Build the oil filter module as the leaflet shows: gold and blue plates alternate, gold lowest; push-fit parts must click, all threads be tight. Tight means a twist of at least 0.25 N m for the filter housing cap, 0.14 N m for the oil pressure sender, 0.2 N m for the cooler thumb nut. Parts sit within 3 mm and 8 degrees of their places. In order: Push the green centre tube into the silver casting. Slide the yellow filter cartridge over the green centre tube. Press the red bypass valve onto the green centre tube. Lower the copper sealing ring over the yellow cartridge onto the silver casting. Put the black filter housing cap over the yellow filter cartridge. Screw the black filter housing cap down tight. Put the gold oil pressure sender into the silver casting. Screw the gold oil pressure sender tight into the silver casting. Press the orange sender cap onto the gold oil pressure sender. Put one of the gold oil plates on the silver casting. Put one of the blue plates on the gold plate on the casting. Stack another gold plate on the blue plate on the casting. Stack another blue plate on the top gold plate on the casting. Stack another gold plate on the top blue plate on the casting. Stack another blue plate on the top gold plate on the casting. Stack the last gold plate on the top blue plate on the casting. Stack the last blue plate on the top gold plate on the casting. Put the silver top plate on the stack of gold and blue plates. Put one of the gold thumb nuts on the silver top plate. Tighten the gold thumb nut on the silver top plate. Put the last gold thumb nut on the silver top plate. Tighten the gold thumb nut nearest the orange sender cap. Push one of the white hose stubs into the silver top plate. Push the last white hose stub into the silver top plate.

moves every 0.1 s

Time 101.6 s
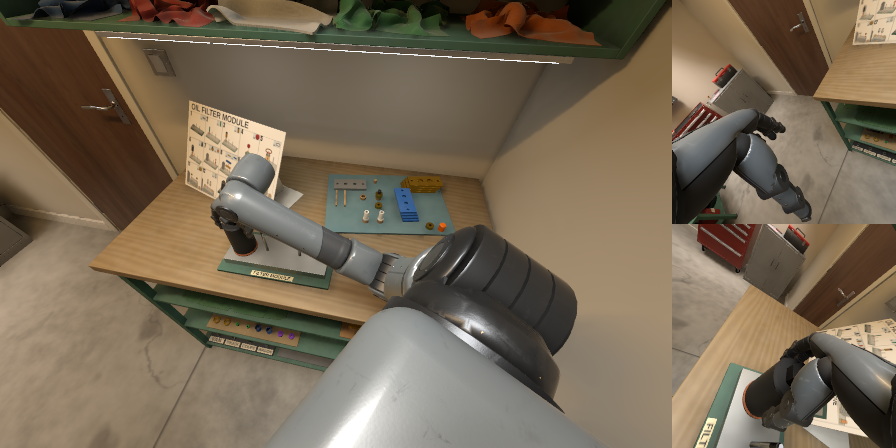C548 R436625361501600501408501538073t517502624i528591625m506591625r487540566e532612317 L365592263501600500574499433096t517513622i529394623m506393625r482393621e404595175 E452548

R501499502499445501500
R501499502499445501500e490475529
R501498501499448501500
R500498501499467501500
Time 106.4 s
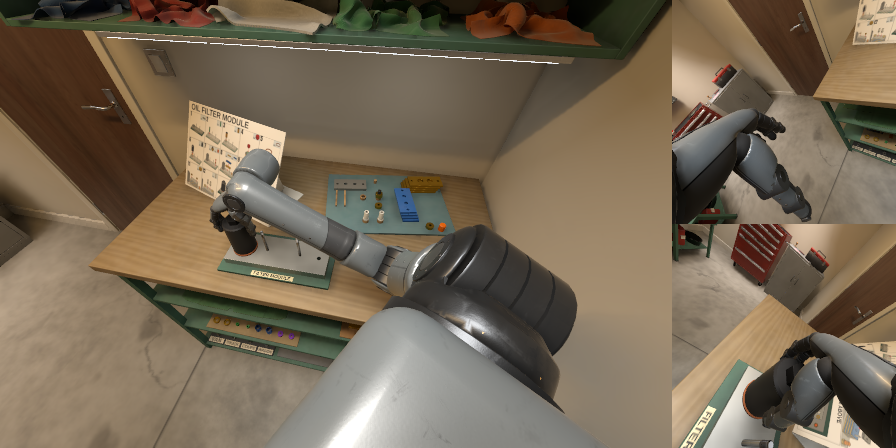C548 R436626361501600501402501519072t516502624i528591625m506591625r487540566e533610320 L365592263501600500574499433096t517513622i529394623m506393625r482393621e404595175 E452548

R501499502499444501500e490476529
R501498502500448501500
R500497501500467501500
hold
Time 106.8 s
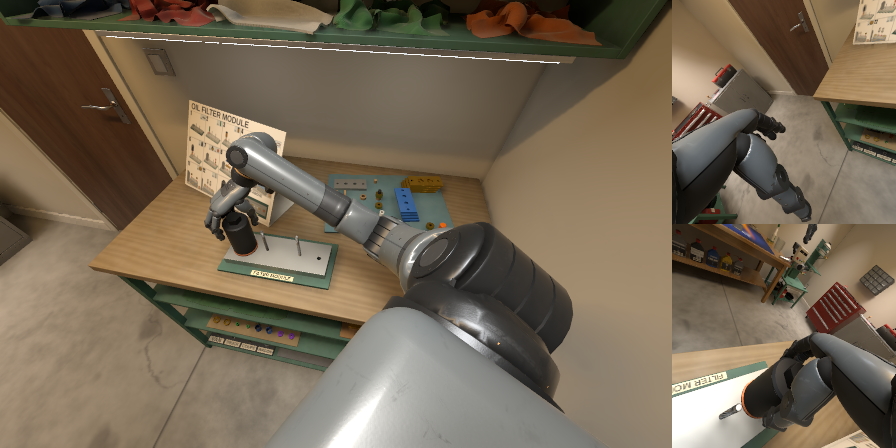C548 R437625361500600501412500452072t516502624i528591625m506591625r487540566e529600330 L365592263501600500574499433096t517513622i529394623m506393625r482393621e404595175 E452548

R500499500499498500500
L501499499
hold
R500500501t501502500i500498500m500498500
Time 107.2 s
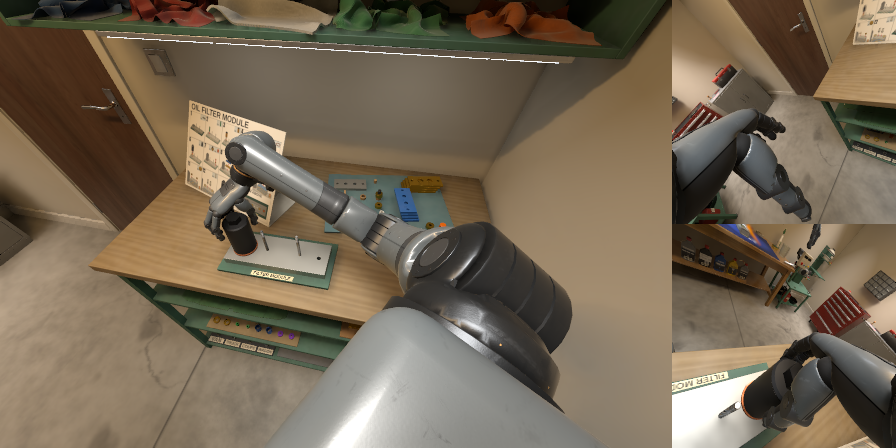C548 R437625361500600500413500451072t516502624i528591625m506591625r487540566e528600331 L365592263501600500574499433096t517513622i529394623m506393625r482393621e404595175 E452548

R500500501500502500500t501504500i500496500m500495500
R500500500500503500500i500496500
R501500499500503500500t500504500i500496500m500495500
R500500499500503500500t500504500i500495500m500495500
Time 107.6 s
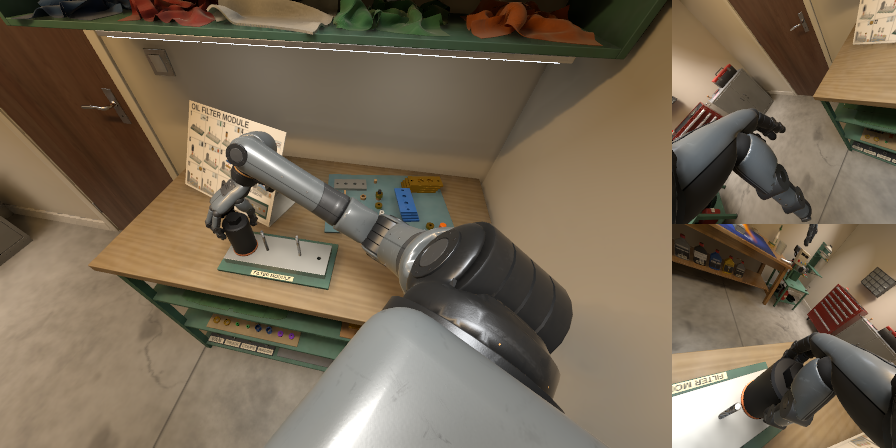C548 R437625361500600500411500454064t517506624i527586625m506586625r487540566e529601330 L365592263501600500574499433096t517513622i529394623m506393625r482393621e404595175 E452548

R500500500500503500500t500504500i500495500m500495500
R500500500500507500500t500499500i500495500m500500499
R500501500500525500500t500504500i500498500m500498499
R500501500500544500500t501515500i500494500m500492499r500500498
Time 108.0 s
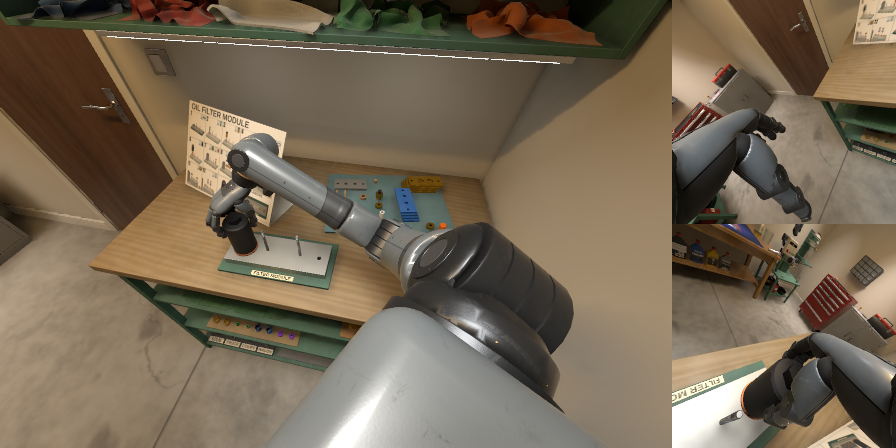C548 R437625361500600500404500471061t517506624i527583625m506585624r487540566e531603328 L365592263501600500574499433096t517513622i529394623m506393625r482393621e405595175 E452548

R500500499500553500500t502526497i499490499m500488498r500500497e511524472
R499500499500555500500t502527497i499487499m500487498
R498500500500555500500t502527496i499485498m500485497r500500497
R498500500500555500500r500500497
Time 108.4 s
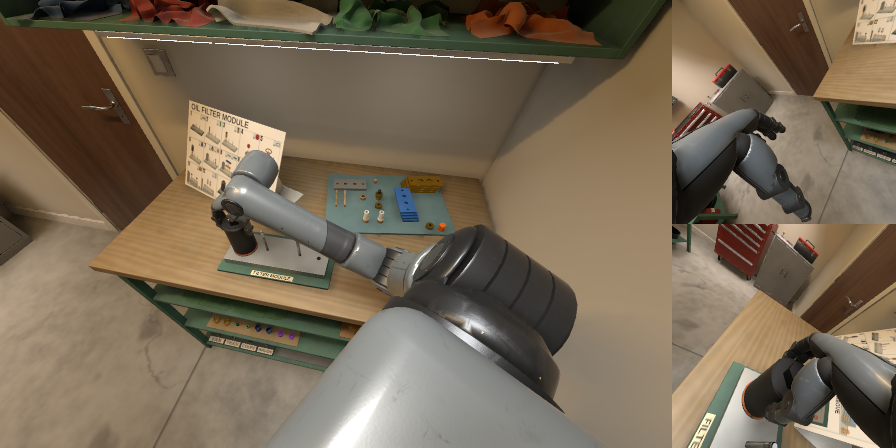C548 R436625361500600500412500548058t516509624i527583625m506584625r487540563e532612316 L365592263501600500574499433096t517513622i529394623m506393625r482393621e404595175 E452548

R498500500500555500500r500500497
R499500501500555500500t503527496r500500497
R499500501500555499500
R498500500500555499500t504527496r500501497e459492495
